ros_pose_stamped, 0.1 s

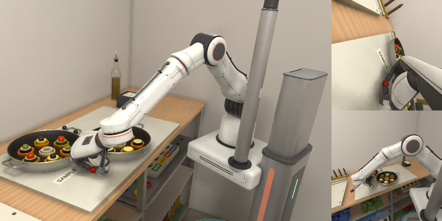R 282 587 16, 26 -43 -87, 86 50 1, 8, tips 24 44 155, 25 86 157, 9 62 105, -14 57 94, -31 56 85. Base. Camera -501 1053 599, 65 -68 -35, -70 -71 8
pose: {position: {x: 0.2818, y: 0.5869, z: 0.0157}, orientation: {x: 0.482, y: 0.837, z: -0.125, w: 0.225}}
gripper: {position: 0.0080}
thumb: {thumb_x: 0.0244, thumb_y: 0.0443, thumb_z: 0.1550}
index: {index_x: 0.0253, index_y: 0.0856, index_z: 0.1572}
middle: {middle_x: 0.0088, middle_y: 0.0615, middle_z: 0.1051}
ring: {ring_x: -0.0138, ring_y: 0.0569, ring_z: 0.0939}
little: {little_x: -0.0305, little_y: 0.0556, little_z: 0.0846}
base: {forward: 0.0000, left: 0.0000, turn_left: 0.000}

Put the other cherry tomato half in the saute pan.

pose: {position: {x: 0.2818, y: 0.5867, z: 0.0153}, orientation: {x: 0.482, y: 0.837, z: -0.125, w: 0.225}}
gripper: {position: 0.0000}
thumb: {thumb_x: 0.0244, thumb_y: 0.0476, thumb_z: 0.1531}
index: {index_x: 0.0251, index_y: 0.0831, index_z: 0.1557}
middle: {middle_x: 0.0088, middle_y: 0.0615, middle_z: 0.1001}
ring: {ring_x: -0.0138, ring_y: 0.0569, ring_z: 0.0898}
little: {little_x: -0.0295, little_y: 0.0566, little_z: 0.0806}
base: {forward: -0.0002, left: 0.0000, turn_left: 0.000}
